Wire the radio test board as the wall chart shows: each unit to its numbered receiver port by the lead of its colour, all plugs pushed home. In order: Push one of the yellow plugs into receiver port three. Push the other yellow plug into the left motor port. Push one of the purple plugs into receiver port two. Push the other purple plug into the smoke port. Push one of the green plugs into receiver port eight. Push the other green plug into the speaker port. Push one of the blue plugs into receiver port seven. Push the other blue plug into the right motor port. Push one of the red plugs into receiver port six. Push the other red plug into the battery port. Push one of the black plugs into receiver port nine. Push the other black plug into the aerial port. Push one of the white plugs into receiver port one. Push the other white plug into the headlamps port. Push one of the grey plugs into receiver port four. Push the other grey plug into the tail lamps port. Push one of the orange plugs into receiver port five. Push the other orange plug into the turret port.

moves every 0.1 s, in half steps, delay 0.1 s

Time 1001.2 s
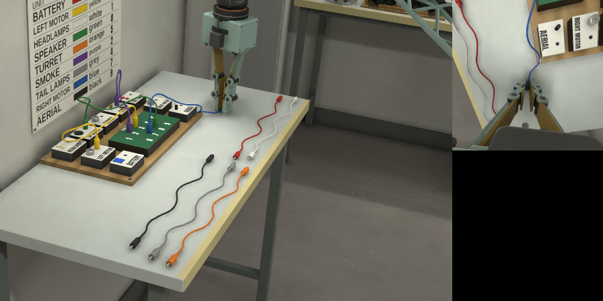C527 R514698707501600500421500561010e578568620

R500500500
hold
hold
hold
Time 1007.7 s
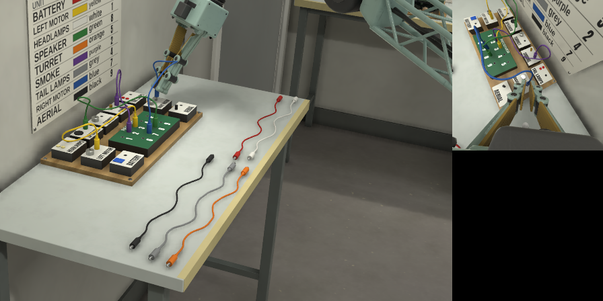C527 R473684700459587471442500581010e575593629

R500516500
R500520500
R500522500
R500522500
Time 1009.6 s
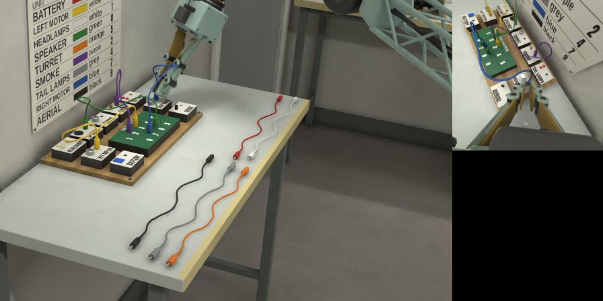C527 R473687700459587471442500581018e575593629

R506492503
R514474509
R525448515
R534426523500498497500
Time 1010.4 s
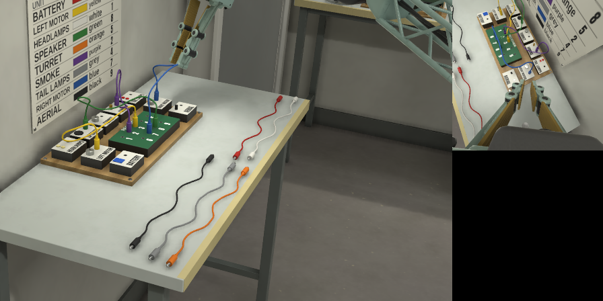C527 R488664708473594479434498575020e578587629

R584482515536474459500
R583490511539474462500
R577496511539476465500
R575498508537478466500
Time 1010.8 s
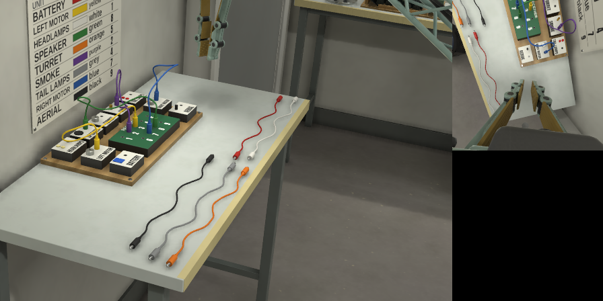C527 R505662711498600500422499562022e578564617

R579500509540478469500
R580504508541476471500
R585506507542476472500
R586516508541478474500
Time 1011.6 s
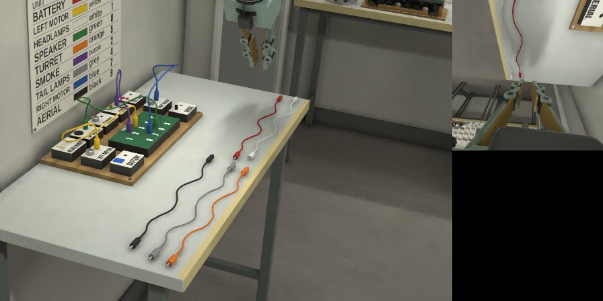C527 R539669715519582553407499536022e585532597

R555560507517490490500
R542568505510496493500
R520562501
R506540500
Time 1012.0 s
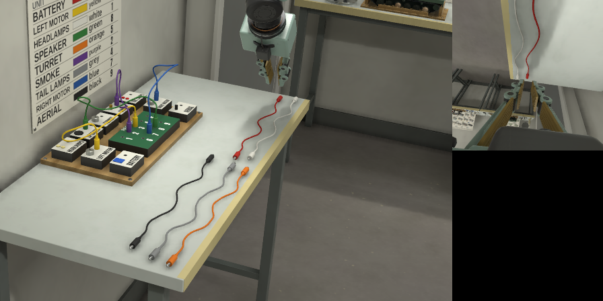C527 R547682716520577561405499531022e585535599

R501526499
R501514499
R499504499
hold
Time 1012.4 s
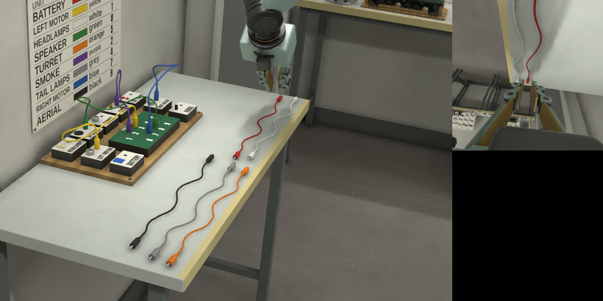C527 R547686716520577561405500532022e584537601

hold
hold
R504502510507500496500
R508506520517500492500
R510518532529500490500
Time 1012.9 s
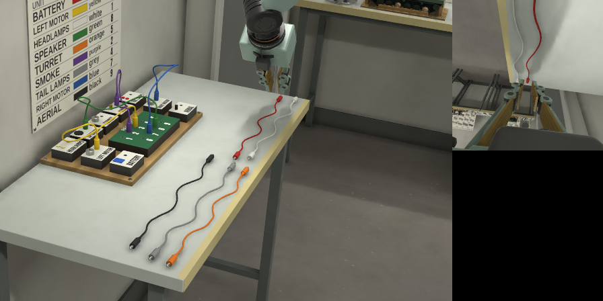C527 R548685717521574563405500532022e582539601

R512522537537500488500
R511530542543500485500
R509534540543500485500
R507540531539500486500
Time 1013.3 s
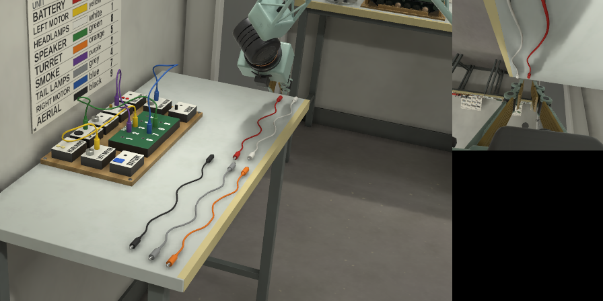C527 R550690725527555579405501532022e574552606

R505538520533500489500
R501532507522498494500
R501524501511500498477
R500512500504500499500
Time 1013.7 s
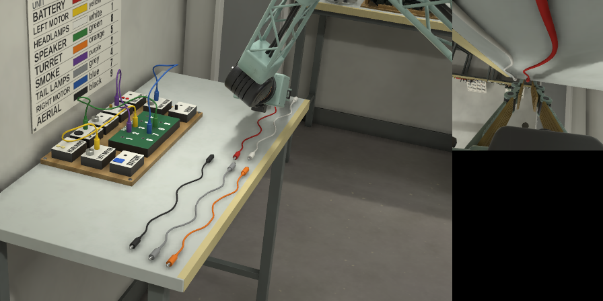C527 R551698729529539587405500532022e568565610

R500508500
hold
hold
hold
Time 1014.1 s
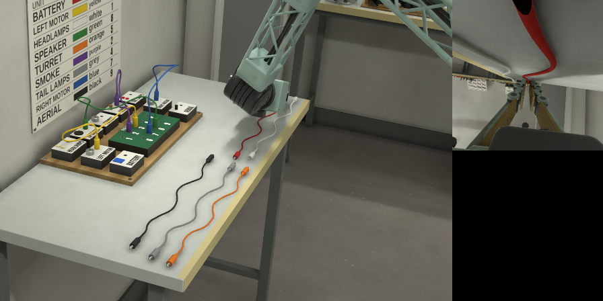C527 R551698729530537588405500532010e567566610

hold
hold
R503482500
R500456497
R488426487
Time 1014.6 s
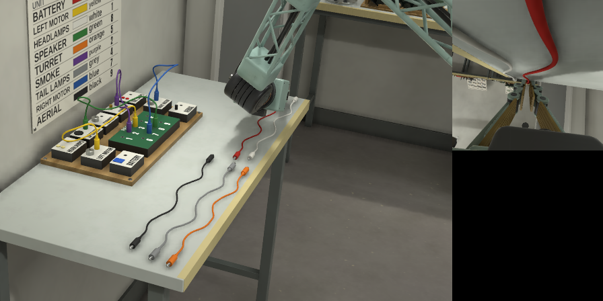C527 R551694729530537588405500532010e568563609

R473412473496506501500
R455416457491518502500
R442428448487528504500
R435444446484536506500
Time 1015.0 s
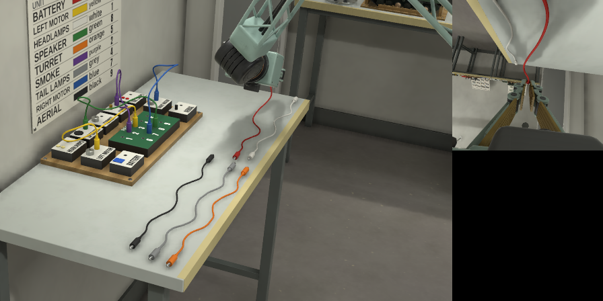C527 R543677721536542583408500540010e567551598

R436460450484540509500
R440470455483540510500
R441474456482544513500
R441476456482546516500
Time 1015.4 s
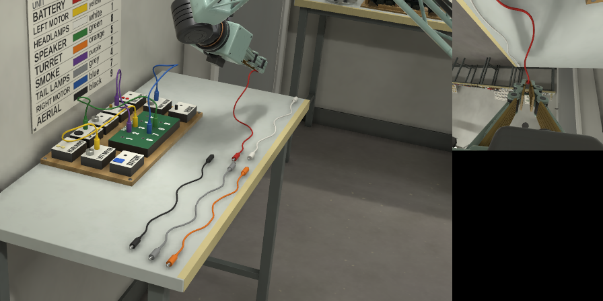C527 R531669711554556563424500565010e559556594

R443482458482546519500
R448486461485546519500
R452488462486546518500
R454492461488546519500
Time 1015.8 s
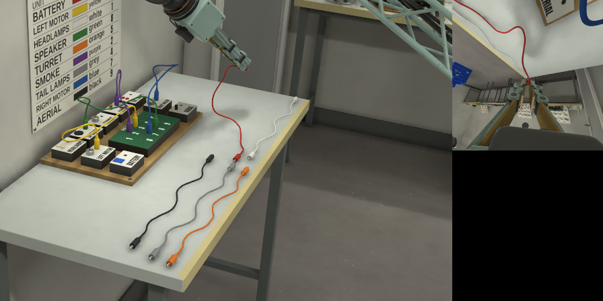C527 R520665703561569540446499584010e554566597

R457496458489546521500
R455496457489548524500
R453498451490556528500
R450498445491564532500
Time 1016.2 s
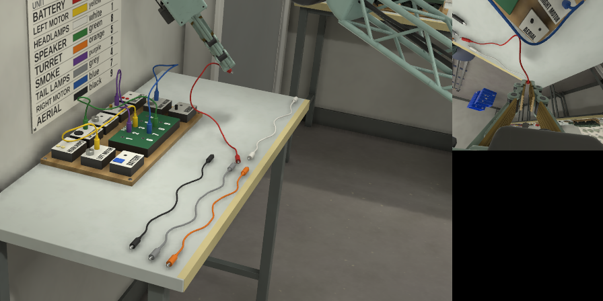C527 R509663693555583511482498598010e551587605

R452498438496566534500
R455498436498564534500
R455496438501560534500
R457496444504554534500
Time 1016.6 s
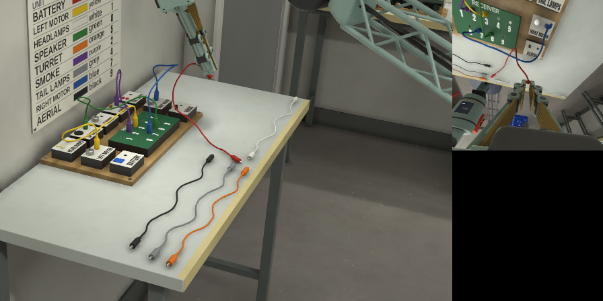C527 R500663682539592494522497597010e553586607

R460496444508552533500
R460496441514554533500
R456498437517554533500
R452498430521558532500
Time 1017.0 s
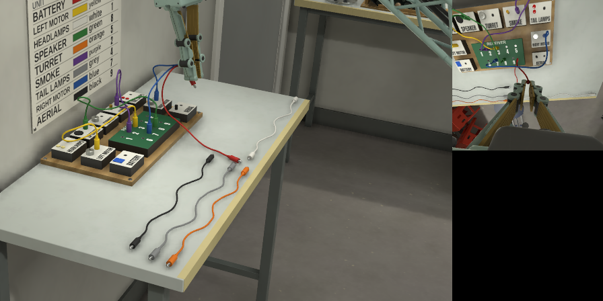C527 R491663668514599491562498579010e563554597

R450500424524560529500
R451502425527558524500
R454506428526554520500
R458508436525550515500
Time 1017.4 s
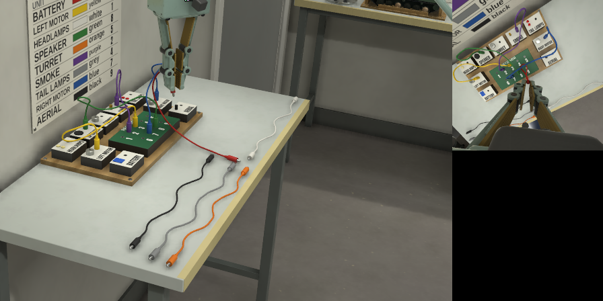C527 R481664653497600508589499546010e568532579

R459510443524546511500
R460514447522542507500
R463518450522540504500
R464522454523540501500
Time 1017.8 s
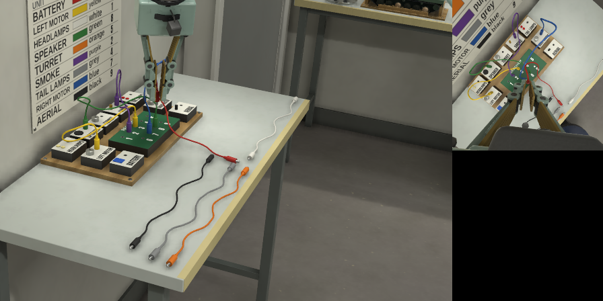C527 R473667642496597525599500515010e563528566

R468530459521536500500
R475540469518530499500
R485546484511518501500
R495546494
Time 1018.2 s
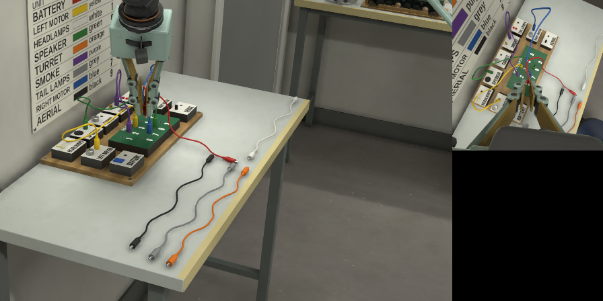C527 R467673635502593537600500494010e556532559

R500534500500500500500
R501516499
R500506500
R500502500
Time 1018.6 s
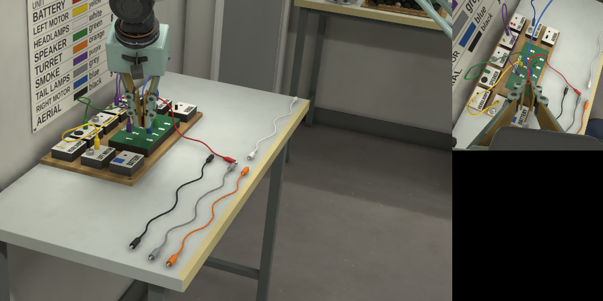C527 R467679635503593537600500493010e552535559

hold
hold
hold
R499508499
R499516499501500501500
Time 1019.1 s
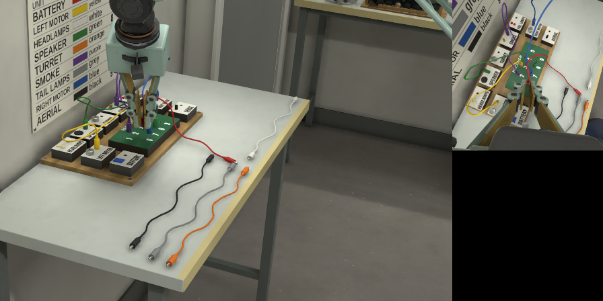C527 R467680635503593537600500493010e552536559

R499522499
R499518499
R500516500
R500514500
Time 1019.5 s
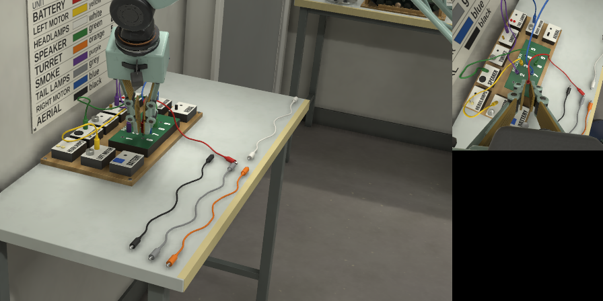C527 R467683635503593538600500493010e551537559

R500514500
R499514501
R499518501
R500520500
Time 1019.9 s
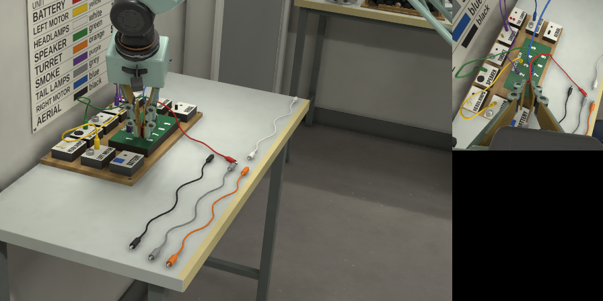C527 R467686635503592538600500493010e550538560

R500522500
R500524500
hold
hold
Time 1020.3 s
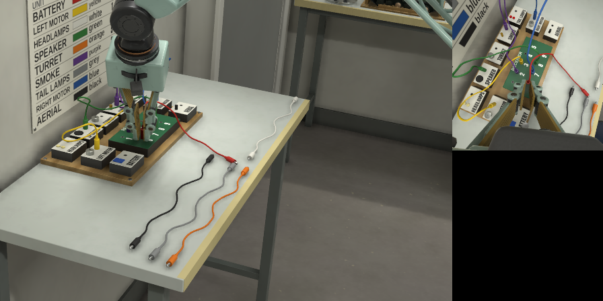C527 R467687635502592539600500493010e549539560

R500506500
R500498500
hold
R500498500
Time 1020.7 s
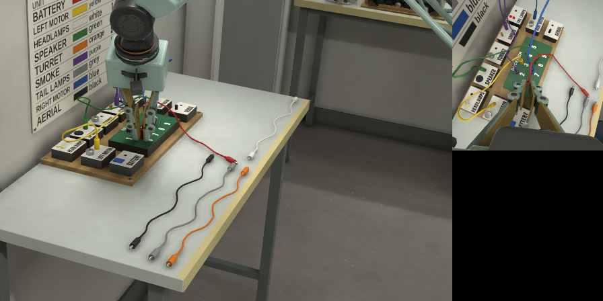C527 R467687635503593538600500493010e550539560

hold
hold
R500498500500500500510
R500498500500500500508
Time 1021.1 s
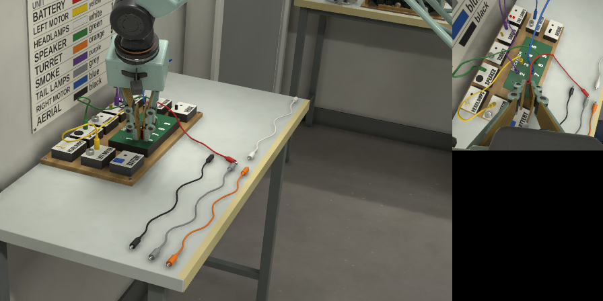C527 R467687635503592538600500493010e550539560

hold
hold
R500490497
R499470493
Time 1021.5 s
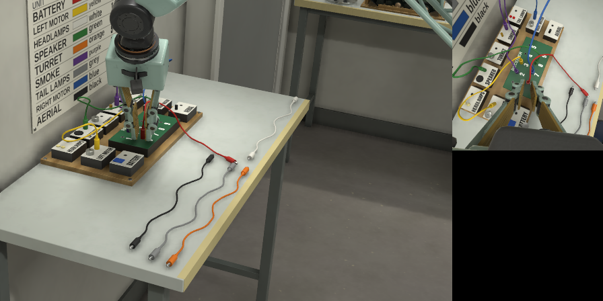C527 R467687635503592538600500493018e550539560

R502444487
R508422485497498500500
R523418487489488499500
R543428496477476499500
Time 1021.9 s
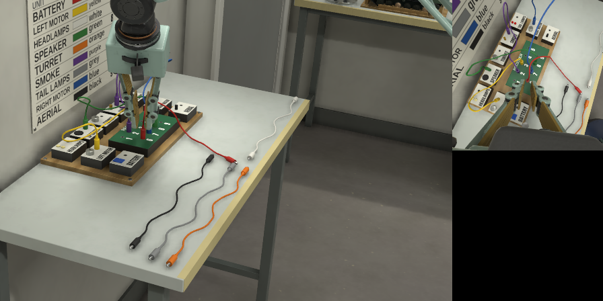C527 R468674632501593537600500495018e557529557

R559450509470470497504
R564470514468466497500
R564488517465462494500
R567498520462460491500
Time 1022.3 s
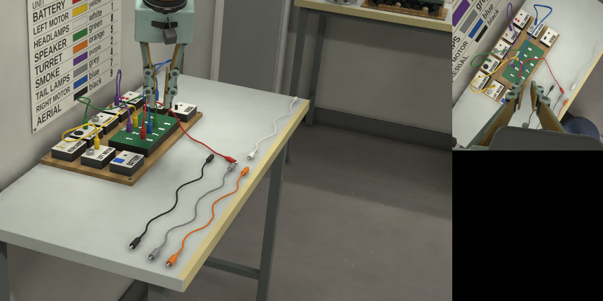C527 R478665633497597522599500514020e567522562

R568504522461458487500
R572510523460456482500
R577522522460452480500
R578538524462452475500
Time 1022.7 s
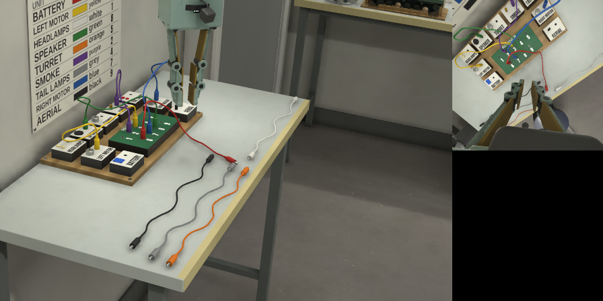C527 R494665638504600494588500548022e572528579

R573552518467458476500
R562568514476468479500
R543568509485480484500
R522560507
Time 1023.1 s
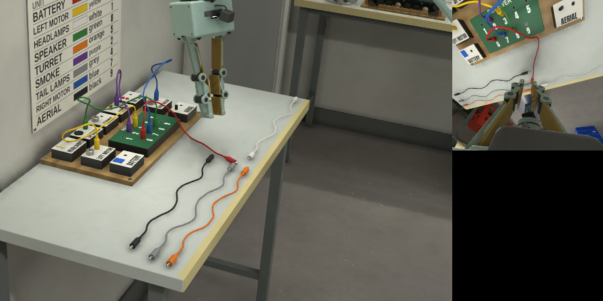C527 R508676641521595477571501570022e567543591

R510544502
R504526502
R501512499
hold
